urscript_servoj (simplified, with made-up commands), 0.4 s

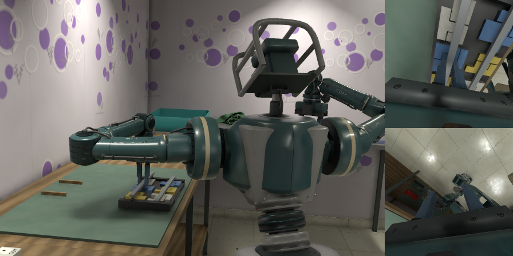R joints 114 64 -80 117 -64 113 -69, 341 -271 221, -1 0 -100, -78 -62 0, 57. L joints 72 86 -65 128 93 -96 22, 326 352 60, 0 0 -100, -34 -94 0, 13. Torso joints 262. Base. Camera -1118 485 499, 96 -20 -17, -20 -98 3
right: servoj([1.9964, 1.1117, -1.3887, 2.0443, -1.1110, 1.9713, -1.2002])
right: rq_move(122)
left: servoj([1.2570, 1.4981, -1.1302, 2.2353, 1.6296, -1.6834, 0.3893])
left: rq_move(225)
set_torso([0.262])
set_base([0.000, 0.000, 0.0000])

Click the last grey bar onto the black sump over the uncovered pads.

left: servoj([1.2525, 1.4981, -1.1328, 2.2375, 1.6251, -1.6782, 0.3824])
left: rq_move(255)
set_base([0.000, 0.000, 0.0001])
